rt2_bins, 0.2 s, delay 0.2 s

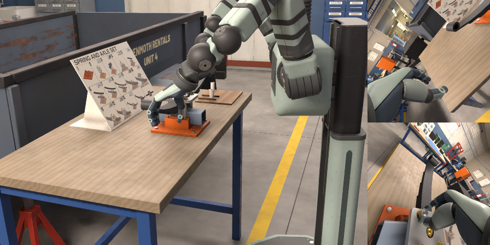R 436 -60 943, 3 2 -100, 76 65 4, 8, tips 12 25 104, 13 53 106, 6 38 53, -9 36 47. L 433 380 998, 0 -1 -100, -97 25 0, 40, tips 37 -22 103, 17 -75 105, 6 -75 107, -11 -74 102. Base. Camera 278 1467 1388, 10 -94 -34, -99 -10 -3

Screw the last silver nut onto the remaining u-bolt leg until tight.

0 128 128 130 128 129 204 219 128 125 128 128 131 128 128 128 128 128 128 128 128 128 128 128 128 128 129 128 128 128 128 128 128 128 128 128 128 128 128 128 128 128
